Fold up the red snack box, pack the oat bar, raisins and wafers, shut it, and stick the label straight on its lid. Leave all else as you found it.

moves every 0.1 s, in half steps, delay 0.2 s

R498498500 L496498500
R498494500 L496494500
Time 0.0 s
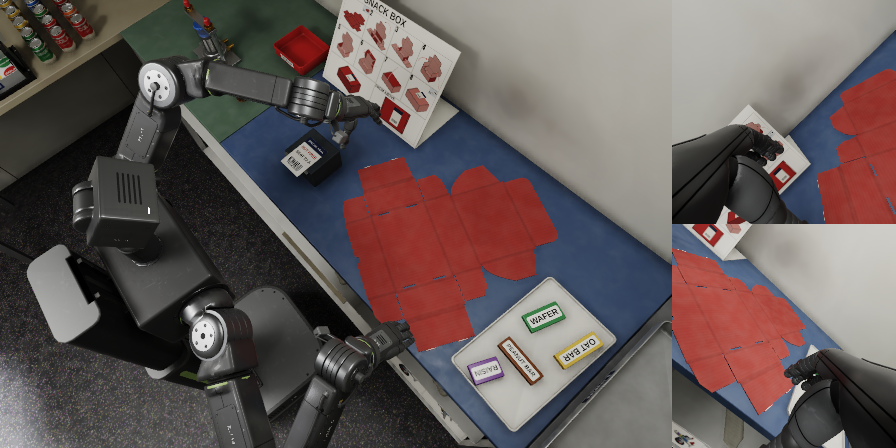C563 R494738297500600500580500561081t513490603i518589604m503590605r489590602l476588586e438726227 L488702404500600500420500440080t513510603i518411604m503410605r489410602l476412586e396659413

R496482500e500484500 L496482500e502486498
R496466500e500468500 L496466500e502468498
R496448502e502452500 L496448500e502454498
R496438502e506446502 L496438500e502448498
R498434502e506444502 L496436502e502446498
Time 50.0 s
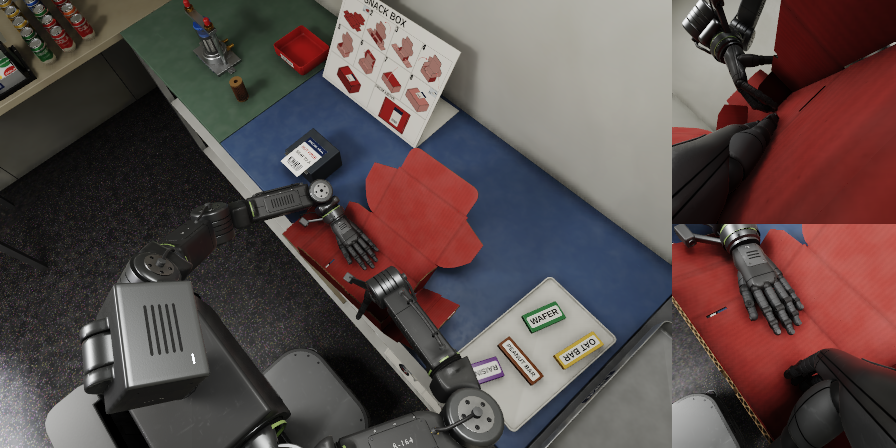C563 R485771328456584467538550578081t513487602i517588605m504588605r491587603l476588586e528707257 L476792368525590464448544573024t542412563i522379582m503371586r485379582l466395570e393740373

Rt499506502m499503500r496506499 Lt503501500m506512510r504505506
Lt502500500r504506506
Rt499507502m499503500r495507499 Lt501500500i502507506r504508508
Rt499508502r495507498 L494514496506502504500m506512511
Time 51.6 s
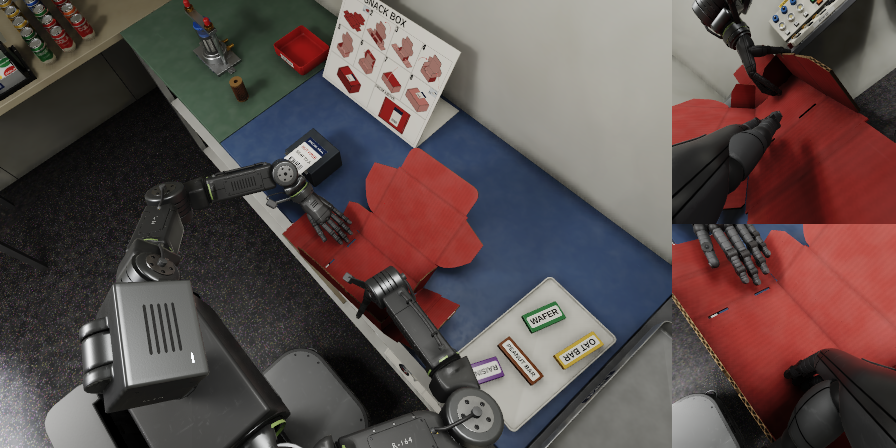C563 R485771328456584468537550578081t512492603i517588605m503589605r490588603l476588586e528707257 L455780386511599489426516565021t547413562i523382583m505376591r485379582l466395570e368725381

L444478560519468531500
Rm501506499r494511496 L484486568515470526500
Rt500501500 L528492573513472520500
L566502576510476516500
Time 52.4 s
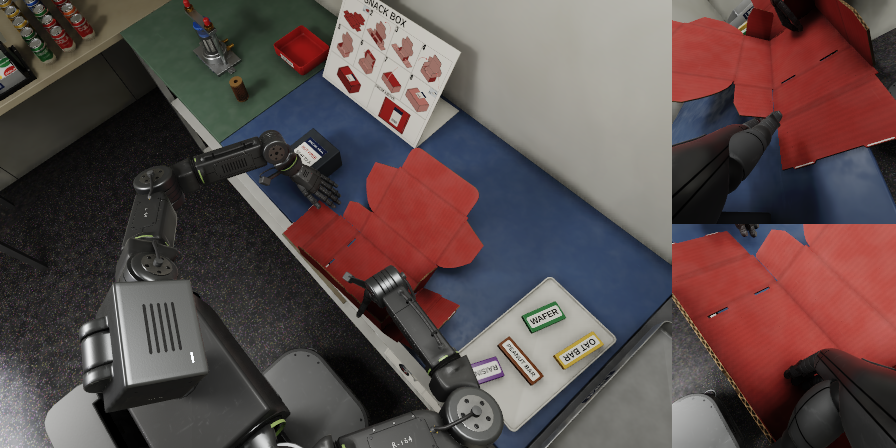C563 R485771328456584467538550578081t513493603i517588605m503589606r489590602l476588586e528707257 L448775409484599505409484538025t547413562i523380581m504371586r485379582l466395570e370718385

Rr495511496 L506492444498514490500
R498516492494500506500 L470486439492522484500
R496516492r497512496 L462482431491528482500i504496496
Rm500503500r498511496 L474488415492524484500i504497496e444486494
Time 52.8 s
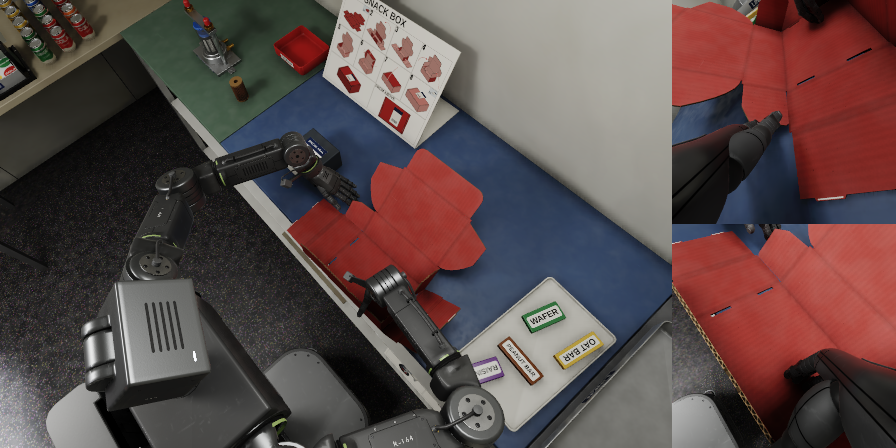C563 R486771329457584467538550578081t513493603i517588605m504591605r487589602l476588586e528707257 L458776406484599505408483536023t547413562i518383584m504371586r485379582l466395570e378721385

L493494406494516490500i504498498
Rm499501500r498511497 L517506402498506498500i504499499
Rm499501501r499511497 L535514407502496504500
L550518423504492508500
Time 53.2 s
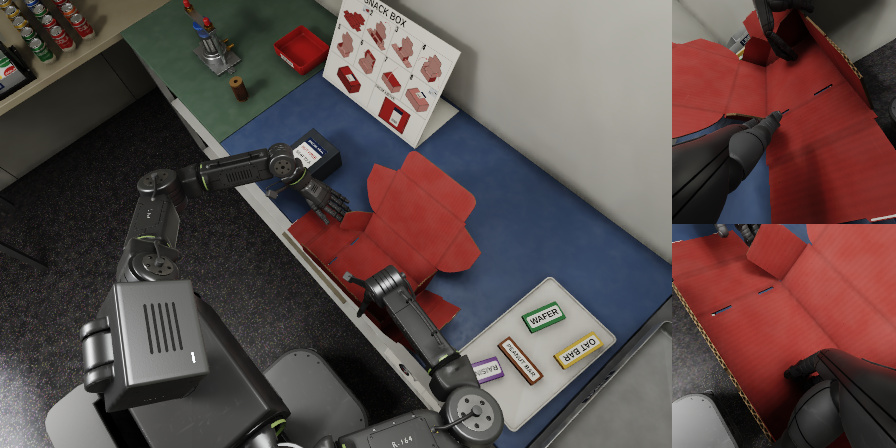C563 R485771328457584467539550578081t513493603i517588605m504592604r488590602l476588586e528707257 L454774393494600503413493548025t547413562i521379581m504371586r485379582l466395570e368719384

Rm499500501 L556518442504488510500i501500500
Rm498499500r499511495 L547516461504490510500i499501501
Rr500511495 L535512475i498501501m501499499
L520506487
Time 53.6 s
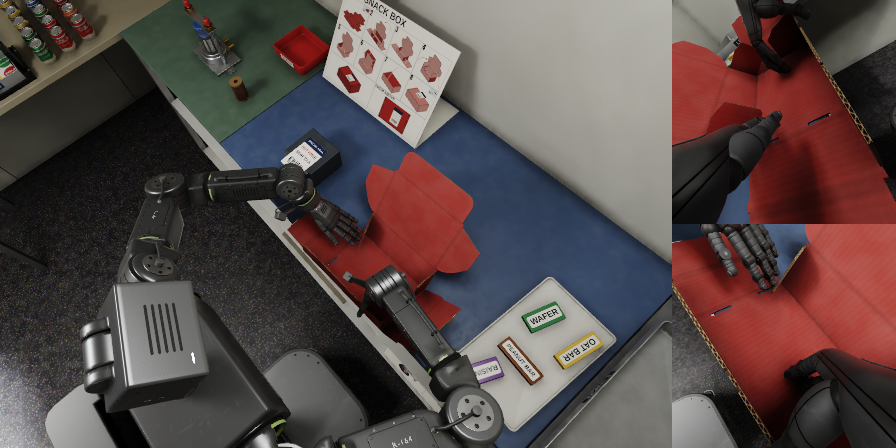C563 R486771328457584468539550578081t513493603i517588605m504592605r488590603l476588586e528707257 L461776380490599504411490545025t547413562i524379580m503372586r485379582l466395570e373723384

Rm498499501 L510502494502498502500r500499499
Rm497498501
Rr501512496 Lm500501500
Rm497497501 Lr499499498
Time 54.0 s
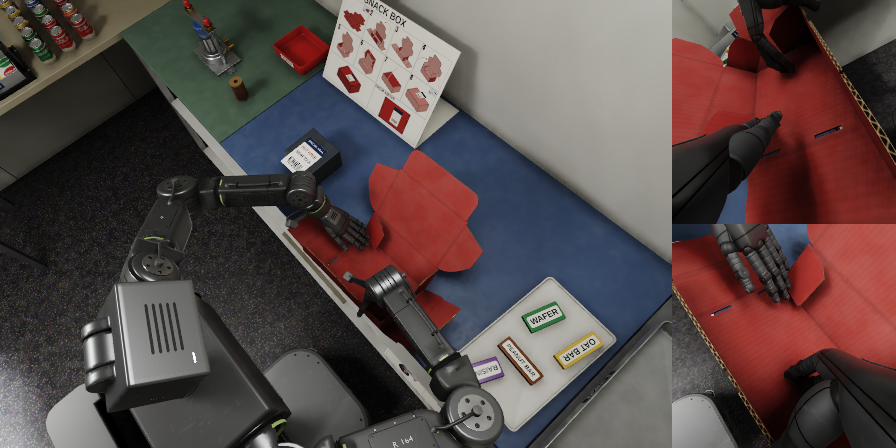C563 R486771328457584468539550578081t513493603i517588605m504592604r488590602l476588586e528707257 L465777377487599505410486542025t547413562i523380581m504371585r485379583l466395570e377726383

Rm497497502
hold
Rm499499501r501511496 Lr499499499
L502504500r499500500
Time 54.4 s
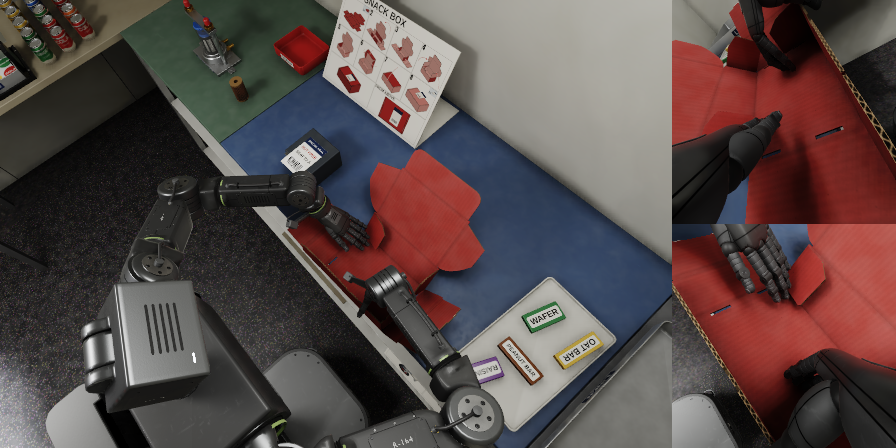C563 R486771328457584468539550577081t513493603i517588605m502589605r489590602l476588586e528707257 L465777377487599505410486542024t547413562i523380581m504372586r485379582l466395570e377726383

hold
hold
Rm500499500
Rm500499500 Lr500500501
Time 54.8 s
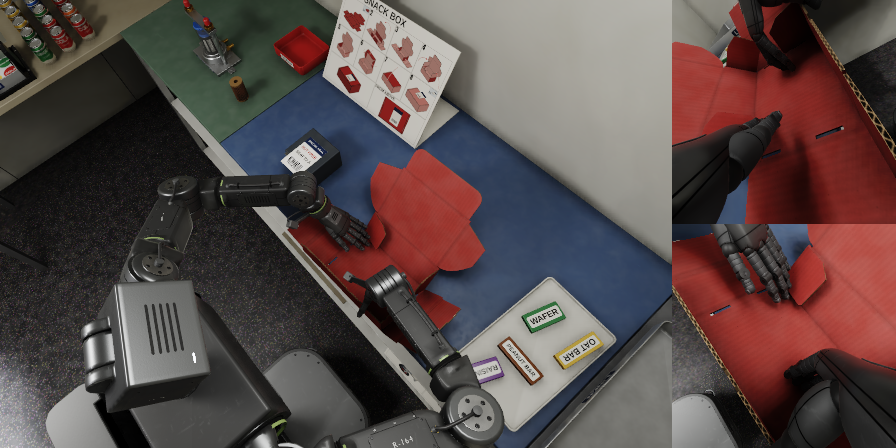C563 R486771328457584468539550577081t513493603i517588605m502589606r489590602l476588586e528707257 L465778377487599505410486542024t547413562i523380581m504372585r485378581l466395570e378726383

Rm500500501r501512495
Rm500501500
hold
L496500502r500500499
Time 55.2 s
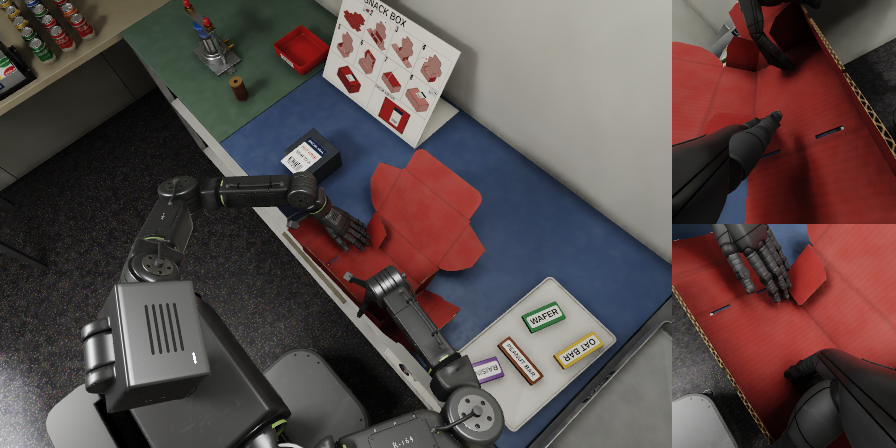C563 R486771328457584467539550577081t513493603i517588605m503588606r490590602l476588586e528707257 L465778377487599505410486542024t547413562i523380581m504372585r485378582l466395570e378726383

Rm501502500 L484496504500498500500
L462492509498494498500
Rr500512496 L432486514496490494500r499500500
L409486527496492492500r499501501
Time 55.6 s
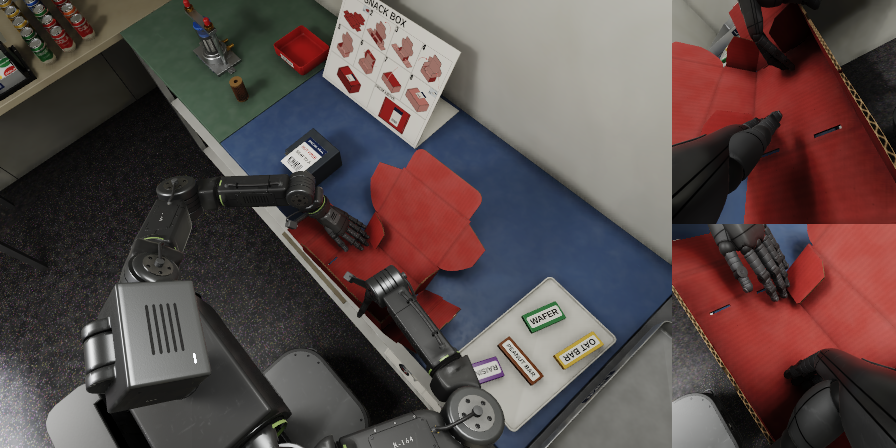C563 R486771328457584467539550577081t514493603i517588605m503589605r490590602l476588586e528707257 L464777377487599505410486542024t547413562i523380581m504372585r486378581l466395570e377725383

L395492549494504488500r500500501
Rm500503500r499511497 L392498567492516486500
L390504571490524484500
Rt498501500 L388510551490524484500
